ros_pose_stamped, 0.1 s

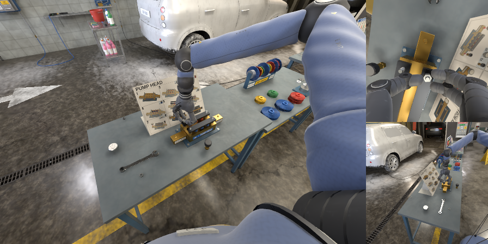R 680 -182 104, 0 0 -100, 87 50 0, 14, tips 0 -19 158, 15 18 160, -15 18 160. Base. Head -15 46. Camera 135 -27 696, 67 -18 -72, -26 -97 0
pose: {position: {x: 0.6797, y: -0.1824, z: 0.1044}, orientation: {x: -0.502, y: -0.865, z: -0.001, w: 0.000}}
gripper: {position: 0.0140}
thumb: {thumb_x: 0.0000, thumb_y: -0.0189, thumb_z: 0.1581}
index: {index_x: 0.0152, index_y: 0.0177, index_z: 0.1597}
middle: {middle_x: -0.0152, middle_y: 0.0175, middle_z: 0.1598}
base: {forward: 0.0000, left: 0.0000, turn_left: 0.000}
head: {pan: -0.261, tilt: 0.805}

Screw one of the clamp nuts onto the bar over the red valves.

pose: {position: {x: 0.6799, y: -0.1821, z: 0.1061}, orientation: {x: -0.307, y: -0.952, z: -0.001, w: 0.001}}
thumb: {thumb_x: 0.0000, thumb_y: -0.0188, thumb_z: 0.1581}
index: {index_x: 0.0152, index_y: 0.0178, index_z: 0.1596}
middle: {middle_x: -0.0152, middle_y: 0.0174, middle_z: 0.1597}
